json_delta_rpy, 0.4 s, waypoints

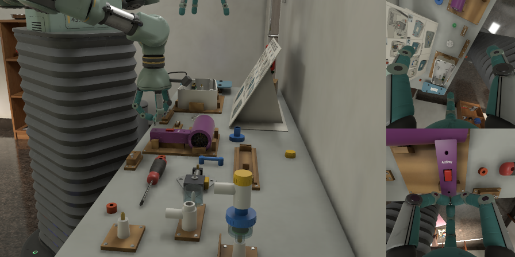R 476 -30 84, 0 0 -100, 11 -99 0, 5, tips 0 -11 132, 9 5 132, -9 5 132. L 382 245 373, 0 0 -100, 0 -100 0, 142, tips 0 82 147, 71 -41 147, -71 -41 147. Base. Camera 1287 -687 396, -67 67 -31, 70 71 1

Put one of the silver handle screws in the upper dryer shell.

{"right": {"position": {"x": -0.9, "y": 3.6, "z": -6.3}, "rotation": {"roll": 0.3, "pitch": 0.1, "yaw": 2.4}, "grip": 0.00, "thumb": {"thumb_x": 0.0, "thumb_y": 1.5, "thumb_z": -1.0}, "index": {"index_x": -4.3, "index_y": -1.6, "index_z": -2.7}, "middle": {"middle_x": 4.3, "middle_y": -2.6, "middle_z": -2.8}}, "left": {"position": {"x": 0.5, "y": -1.0, "z": 0.1}, "rotation": {"roll": 0.1, "pitch": 0.0, "yaw": 0.0}}, "base": {"forward": 0.0, "left": 0.1, "turn_left": 0.0}}
